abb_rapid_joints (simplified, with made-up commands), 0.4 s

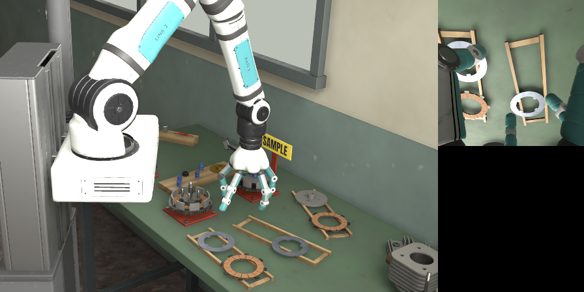R joints -36 37 121 1 22 55, 404 257 117, -1 0 -100, 94 -33 -1, 107, tips 0 -62 146, 113 -37 129, 36 50 147, -36 49 147, -113 -36 129. Torso joints 785. Base. Camera 228 -1237 904, 6 92 -39, 100 -5 4
MoveAbsJ [-36.5,37.0,121.4,0.8,22.0,55.2], v10, fine, tool0;
g_MoveTo 107.4;
Set_thumb [0.0,-62.1,146.5];
Set_index [113.1,-36.6,128.7];
Set_middle [36.0,50.2,146.6];
Set_ring [-36.3,49.4,146.9];
Set_little [-112.8,-36.5,129.3];
Set_torso [785.4];
Set_base [0.0,0.0,0.0];

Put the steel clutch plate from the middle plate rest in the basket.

MoveAbsJ [-25.9,41.9,114.6,-0.5,23.5,62.0], v300, fine, tool0;
g_MoveTo 106.9;
Set_thumb [0.0,-61.8,145.9];
Set_index [113.2,-36.7,128.6];
Set_middle [36.2,49.8,145.9];
Set_ring [-36.0,49.1,146.9];
Set_little [-112.7,-36.3,129.7];
Set_base [-0.2,0.0,0.0];
